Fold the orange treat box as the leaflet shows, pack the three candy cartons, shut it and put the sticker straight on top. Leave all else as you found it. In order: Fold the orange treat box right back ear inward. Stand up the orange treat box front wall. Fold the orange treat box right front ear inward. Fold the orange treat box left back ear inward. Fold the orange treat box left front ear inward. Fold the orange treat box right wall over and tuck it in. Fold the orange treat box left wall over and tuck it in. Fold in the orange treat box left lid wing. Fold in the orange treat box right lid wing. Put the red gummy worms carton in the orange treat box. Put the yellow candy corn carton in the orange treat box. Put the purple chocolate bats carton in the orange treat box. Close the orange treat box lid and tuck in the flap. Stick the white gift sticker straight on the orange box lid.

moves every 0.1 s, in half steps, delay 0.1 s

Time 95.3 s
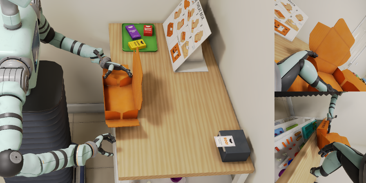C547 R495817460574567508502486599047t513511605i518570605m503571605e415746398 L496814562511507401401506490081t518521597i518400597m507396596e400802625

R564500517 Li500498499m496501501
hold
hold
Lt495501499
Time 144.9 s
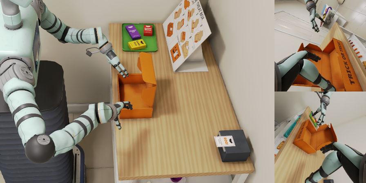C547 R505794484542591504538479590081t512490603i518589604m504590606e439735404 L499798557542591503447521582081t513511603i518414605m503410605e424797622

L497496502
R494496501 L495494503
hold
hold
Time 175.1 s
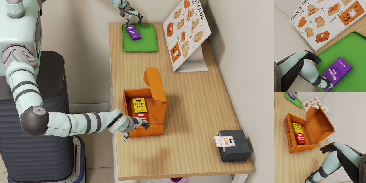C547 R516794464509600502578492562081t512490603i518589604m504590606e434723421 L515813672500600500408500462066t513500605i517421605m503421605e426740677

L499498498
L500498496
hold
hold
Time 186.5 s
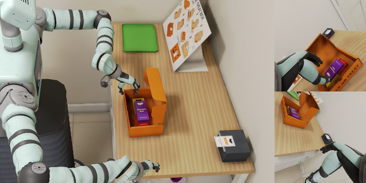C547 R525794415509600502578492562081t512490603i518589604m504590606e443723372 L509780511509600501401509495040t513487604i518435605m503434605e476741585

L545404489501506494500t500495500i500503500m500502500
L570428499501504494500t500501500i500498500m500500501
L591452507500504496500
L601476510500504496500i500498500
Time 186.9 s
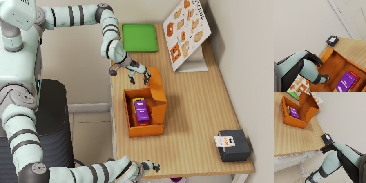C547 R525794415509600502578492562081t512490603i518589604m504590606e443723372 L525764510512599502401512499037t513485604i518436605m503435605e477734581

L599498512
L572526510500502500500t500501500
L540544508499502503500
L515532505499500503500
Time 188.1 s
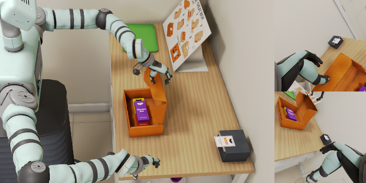C547 R524786423510600502584491554068t512501605i518581606m504582605e442719372 L541765514510600499400510501038t513486604i518435605m503436605e478736581

R487412593502530496500t500511500i500489500m500488500 L482476565477504505500m500505500
R495430602503524498500t500506500i500489500m500488500 L482492573473506505500t500496500i500504500m500505500
R503450611503516498500t500506500i500495500m500489500 L484498573471508506500t500496500i500504500m500504500
R509468617503510498500i500495500m500495500 L486500572471506506500i500504500m500505500
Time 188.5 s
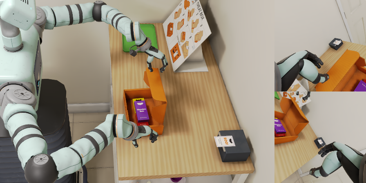C547 R523771445513599501592488538045t512511605i518568605m504568605e452718377 L537762529506598479400507504027t513481604i518441605m503442605e469740598

R513478619502506499500t500502500i500499500m500500499 L486502572471506506500t500496500i500504500m500505500
R511482620502504499500t501506499i500495499m500500499 L483500572471508506500t500496500i500504500m500505500
R511482620502506499500t500499500i500499500m500499500e588504584 L482502573471508506500t500496500i500504500m500505500
R509482621t500503500i500497500m500497500e581496596 L480510571466508507500t500496500i500504500m500505500
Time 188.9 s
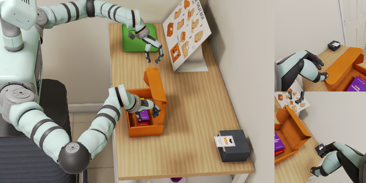C547 R526767468513599502593487535039t513515604i518565605m504567605e467721388 L534762542501592461400504508018t513477604i518445605m503447605e461744609

R509482621500504500500t500499500i500500501m500498500 L485520566465508508500t500496500i500504500m500505500
R511482620502504499500m500499500 L488538552463508509500t500496500i500504500m500505500
R513484619502504499500t500499500 L491556539460508508500t500496500i500504500m500505500
R512484617502504499500 L495564529460508508500t500496500i500505500m500505500
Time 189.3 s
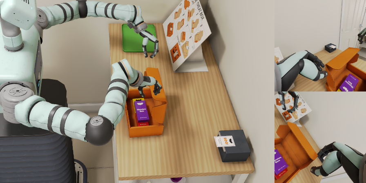C547 R529764496513599501594487531038t513514604i518565606m504565605e483720411 L531769554492577437401501513009t513473604i517450605m503453605e448753618

R513484616502504499500i500500499 L495566522462508507500t500496500i500505500m500504500
R524490610502504499500 L496568512464508506500t499496500i500505500
R532502598502504499500 L497568502468508506500t499495500i500505500
R536530558501502502500 L500562481482506504500t500495500i500504500
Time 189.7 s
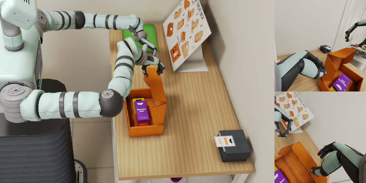C547 R535762524513599501595488528038t513514604i518565605m504565605e490720443 L530786559483553417402500520000t513467605i518456606m503458605e443771612

R534548517502500503500 L501550464494502501500t500497500i500502500m500501500
R523534495502500503500 L500528469t501495498i500504498m500502499
L498506485500500500500t501492497i499507497m500503498
Lt501495498i500505498m500502499
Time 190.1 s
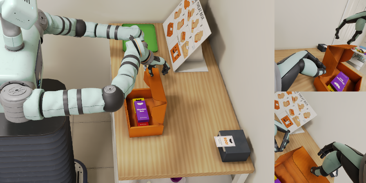C547 R540770527510600501596490527038t513514604i518565605m504565605e491725448 L531793553482550415402500521000t513465604i518458605m503459605e443776608

Li500504499
R497498499
Lt501496499m501501500
R499498494
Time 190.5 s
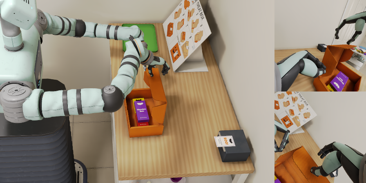C547 R540770527510599501596490527038t513514604i518565605m504565605e491725448 L530793554482550415402500521000t512465604i518458606m503459605e443776608

R499498491 L501496494
R499498491 Lt501496499i499503499
hold
L496498498t500497498i500502499
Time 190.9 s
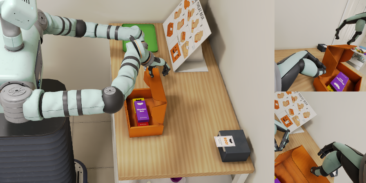C547 R540770526510599501596490527038t513514604i518565605m504565605e491725447 L531793553482550415402500521000t512466605i518458605m504459605e444776608

Li500502499m500500499
hold
R499500498 L498496497
R502520499499500503500 L501496483m500501500
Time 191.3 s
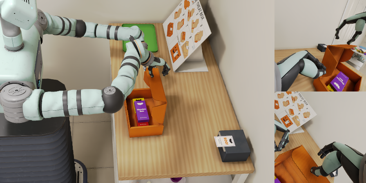C547 R540770526510599501596490527038t513514604i518565605m504565605e491725447 L531793553482550415402500521000t512467604i518460605m504459604e444776608

R503544498500500507500 L502496468
R493546497501500502500 L503496470
R481538495502500492500 L501496478
R461532491502500480500 L483504484
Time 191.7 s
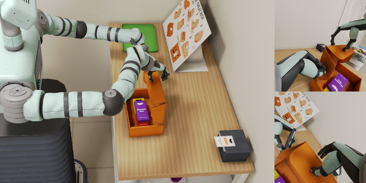C547 R539779526510600501596490527038t513514604i518565605m504565605e491730447 L531793548482550415402500521000t512467604i518460605m504460605e445776606

R443530488503500470500 L468514490
R437530490505500466500e499524484 L464522494
R440532490505500466500 L466524495
R444538490504500469500 L469528496
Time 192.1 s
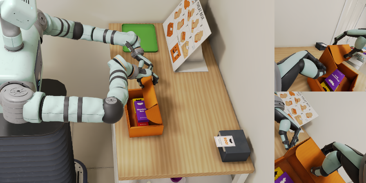C547 R527786524533594504591467527039t513514604i518567605m504565605e491736443 L525798547482550415402500521000t512467604i518460605m504460605e439780608

R450544491504500469500i500498500 L474534495
R455548492504500469500 L478536495i500499500
R458552493504500469500i500497501 L481534495t500496499
R468552494505500471500e484560512 L482520509
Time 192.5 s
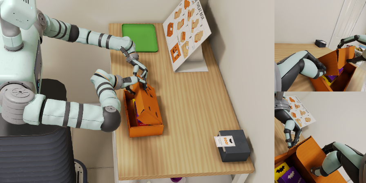C547 R518796523554584507580446525040t513513604i518567605m504565605e488750443 L520806546482550415402500521000t512467604i518460605m504460605e434784607

R474550495505500474500e483552515 L479504527
R481546495501500476500i500496500m500500501 L471486551i501499500
R486540497502500477500 L462474568
R492524498i500496499 L474478549
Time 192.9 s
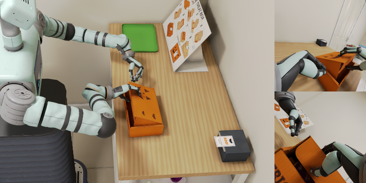C547 R515805523567574509570433524041t513512604i518566606m504565605e485758445 L515806555482550415402500521000t512467604i518460605m504460605e429783610

R496508498500500496500t500503500i500496499 L489490516
Ri500496499
Rt500504500m500499499
Rt500505500
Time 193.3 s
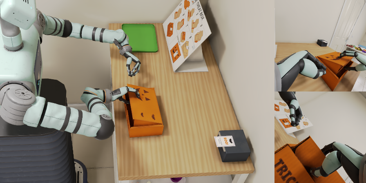C547 R514807522570571509568430524042t513511605i518566605m504565606e484762446 L512804559482550415402500521000t512467604i518460605m504460605e426782614

Ri500496499
Ri500497500m500498500
R497496495499500510500t500502500i500498500m500499500
R494494490496500531500t500500499i500499500m500500501e514468484
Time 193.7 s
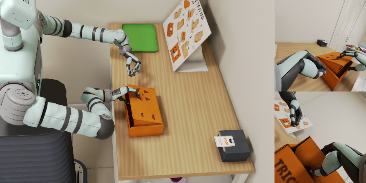C547 R514807522568573509570432524041t513512605i518566605m504565605e484762446 L512804559482550415402500521000t512467604i518460605m504460605e426782614

R488492489495498545500t500499500i500501500m500501500e518456479
R486494490495500545500t500498500i500501500m500502500e514462482
R486504492495500538500t500499500i500499500m500500499e509474492
R483514496496500528500t500499500i500499500m500500499
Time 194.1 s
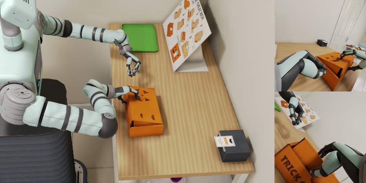C547 R511808521541591506587459526046t513510605i518568605m504568606e487754442 L512804559482550415402500521000t512467604i518460605m504460605e426782614

R483522496497500518500t500495500i500504500m500504499
R483528496498500513500t500494500i500507500m500507500
R488526496498500508500i500508500m500507500
R493516497m500505500
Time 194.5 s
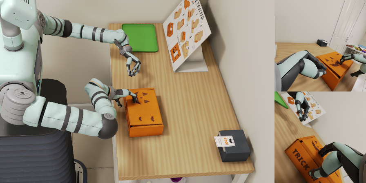C547 R507814520531595504591469527056t513505605i518574605m503574605e486756442 L512804559482550415402500521000t512467604i518460605m504460605e425782614

R499508498t500499500i500501500 Lt500497499
R499506498i500498500
R499504498
Rm500500501
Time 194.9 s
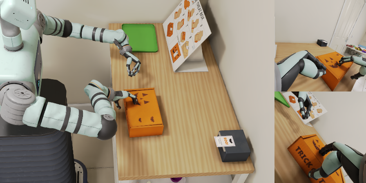C547 R507815520531595504591469527060t513504605i518576605m503577605e486757442 L512804559482550415402500521000t512467604i518460605m504460605e426782614

R504484491500498500500t500494500i500504500m500507501
R515448479500494496500t500489499i500511499m500514500e513458475
R530430460497492492500t500486499i500513499m500514500e515438456
R546446438496492490500m500507500e509440435
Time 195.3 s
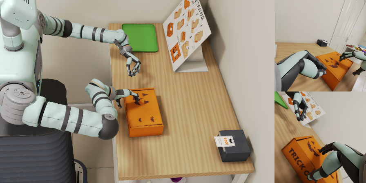C547 R511807516534594504589466530080t513495604i518586605m503588605e488749436 L512804559482550415402500521000t512467604i518460605m504460605e426782614

R560462423498492489500e500446425
R563470416498492489500m500499500e493450420
R564472418496492490500e487450426
R564474418497492492500e481456432
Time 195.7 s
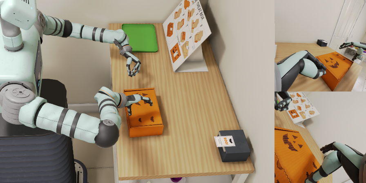C547 R526800498541591505584460537081t513489603i518589604m503590606e487738419 L512804559482550415402500521000t512467604i518460605m504460605e425782614

R564472418499492491500e477460437
R564472418498492489500e475464440
R564472418496492490500e473468446
R563472419497492492500e474474455 Li500499500
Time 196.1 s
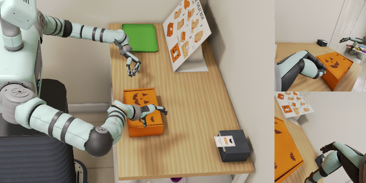C547 R539795483546589506579456542081t513489603i518589604m503590605e483731408 L512804559482550415402500521000t512467604i518460605m504460605e425782614

R551476435497494492500e480484468
R525486468e491494485
Re499500498 Lt501496499
hold
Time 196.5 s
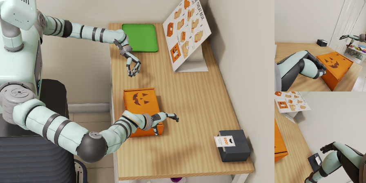C547 R548791472549587507576453546081t513489603i518589604m503590605e479727401 L512804559482550415402500521000t512467604i518460605m504460605e425782614

hold
hold
hold
R496498500
hold
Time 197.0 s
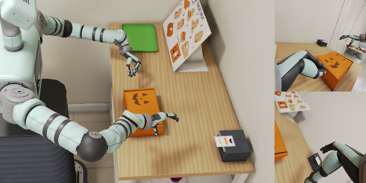C547 R548791472549587506576453545081t513489603i518589604m503590605e479727401 L512804559482550415402500521000t512467604i518460605m504460605e425782614

hold
R497496499
R497494499
Re502502499 L499494498e502504503
R497496499502500499500e502504499 Le505510508
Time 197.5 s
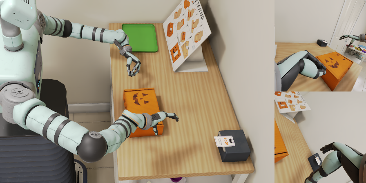C547 R548791472549587506576453545081t513489603i518589604m503590605e479727401 L512804559482550415402500521000t512467604i518460605m504460605e426782614

Re502506496 L498496501e505514511
R500494500e501508494 Le504516514
Re501510494 Lt500497498i500498500e505518516
Re500512493 Le506520517
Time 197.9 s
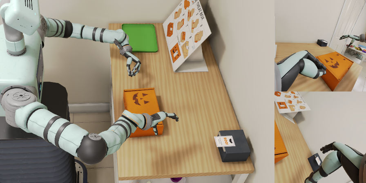C547 R548791472550587507576453545081t513489603i518589604m503590605e479729400 L512804559482550415402500521000t512467604i518460605m504460605e426785617

Re500512493 Le508520516
Re500512493 Le508520516
Re500514493 Le508520516
Re500514493 Le509522515
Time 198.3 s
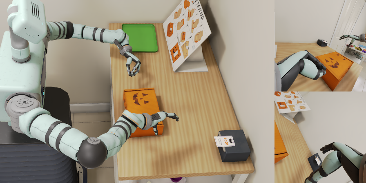C547 R548791472550587507576453545081t513489603i518589604m503590605e479731398 L512804559482550415402500521000t512467603i518460605m504460605e427789621

Re501514494 Le509520515
R497496499e500514496 Le508516514
Re500514496 L496496498e508514509
R497498499e501512497 L496498498e507512507
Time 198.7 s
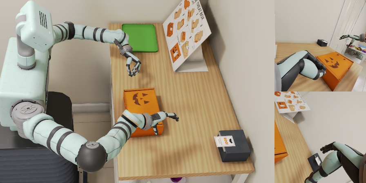C547 R548791472550587507576453545081t513489603i518589604m503590605e478735396 L512804559482550415402500521000t512467603i518460605m504460605e428793625

Re502508499 Le508510505
R497500499
hold
hold
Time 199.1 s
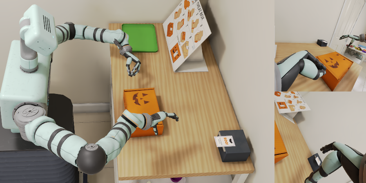C547 R548791472550586507576453545081t513489603i518589604m503590605e478736396 L512804559482550415402500521000t512467603i518460605m504460605e429794626

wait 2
R499498498 Li500499500
Ri499500500m500497500
Ri498500500m500482497
Ri496500500m500459484
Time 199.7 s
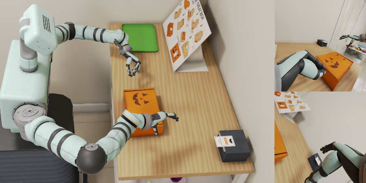C547 R548791472550587507576453545081t513489603i517589604m503588605e478736396 L512804559482550415402500521000t512467603i518460605m504460605e429794626

Ri496500500m501453465
Rm502467462
hold
hold
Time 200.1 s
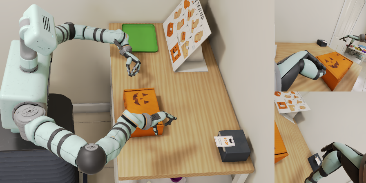C547 R548791472550587507576453545061t513489603i513588604m505538570e478736396 L512804559482550415402500521000t512467603i518460605m504460605e429794626

Rm500499495
hold
hold
R541510494509510488500t500506501i500498500
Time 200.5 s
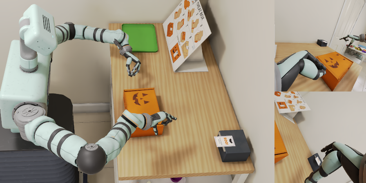C547 R548791472550587507576453545060t513489603i513588604m505537562e478736396 L512804559482550415402500521000t512467603i518460605m504460605e429794626

R584520488519522474500t500512501i500493501
R599526485523526469500t500516501i500488501 L502498499
R599526488523526469500t500513500i500490499e538580538
R596526488523524469500t500513500i500494499e537580548
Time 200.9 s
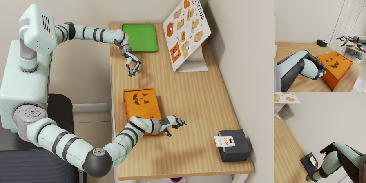C547 R566796470565576509572435526042t513502604i513577607m505537562e486752402 L513804559482550415402500521000t512467603i518460605m504460605e429794626

R591528491520522468500t500513500i500494499e531588554
R578536494516518469500t500507500i500490500e525588560
R568546496510512470500t500504500i500489500e521584567
R558554499506506472500t500502500i500495500e515582573
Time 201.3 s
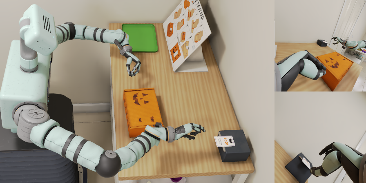C547 R586803469581558508558419507025t513514604i513567606m505537562e492770414 L512804559482550415402500521000t512467603i518460605m504460605e429794626

R548552501503502475500t500502500i500496500e510574576
R524532501502500485500t500501500
R504508500t500508499i500489498m500500499
Rt500501500i500498500m501500500
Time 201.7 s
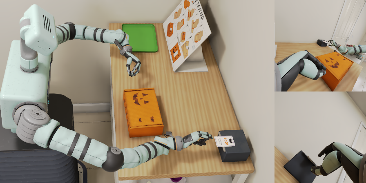C547 R595812469588546508546411504021t513516604i513562606m505537562e493779424 L513804559482550415402500521000t512467603i518460605m504460605e429794626

Rt500508499i500492499m500500499
Rt500498501i500504501m500500501
Rt500498500
R514500500499500498500i499505500
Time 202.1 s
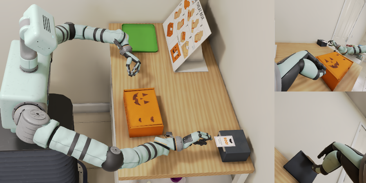C547 R595811469588546508546411504014t513520604i513557605m505536562e493779424 L512804559482550415402500521000t512467603i518460605m504460605e429794626

R540504501499498498500
R549504503
R539500502 Lt501496500
R522496501
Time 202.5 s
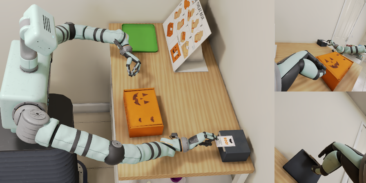C547 R602813470589545509545411505018t513518604i513561605m505536562e494782434 L512804559482550415402500521000t512467603i518460605m504460605e429794626

R506494499
hold
hold
Rt500505500i500496500
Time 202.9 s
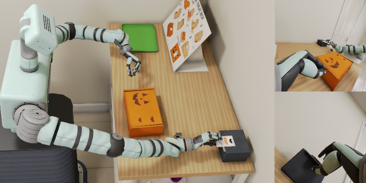C547 R606813470589545509545411505018t513518604i512561605m505536562e494783441 L512804559482550415402500521000t512467604i518459605m504460605e429794626

hold
Ri500496500
Rt500503500i500496500
Rt500503500i500496500
